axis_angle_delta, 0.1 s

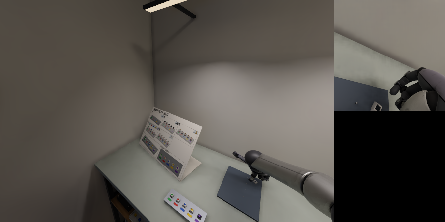R 611 -403 27, 6 2 -100, 35 -94 0, 22, tips 13 15 90, 13 63 92, 5 36 62, -8 34 55. Base. Camera 144 4 562, 93 7 -36, 7 -100 0

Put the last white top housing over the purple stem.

position: 0.2 -0.3 -0.4; rotation: -0.59 -0.80 0.12 0.3; gripper: 2.2; thumb: 0.0 0.0 0.0; index: 0.0 0.1 0.0; middle: 0.0 0.0 0.0; ring: 0.0 0.0 -0.1
base: 0.0 0.0 0.0
